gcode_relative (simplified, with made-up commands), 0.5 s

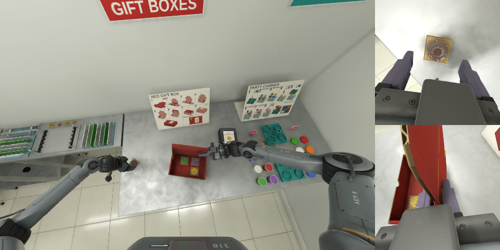R 377 -83 1035, 1 85 -53, 100 -1 0, 19. L 327 395 928, 14 -11 -98, -58 -82 1, 82. Base. Head 0 66. Camera 220 0 1806, 41 0 -91, 0 -100 0

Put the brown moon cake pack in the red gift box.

T1 G91 G1 X0.0 Y0.0 Z0.0 A0.0 B0.0 C0.0 S19.1
T2 G91 G1 X5.6 Y-4.4 Z-39.0 A0.1 B0.2 C-0.1 S53.2
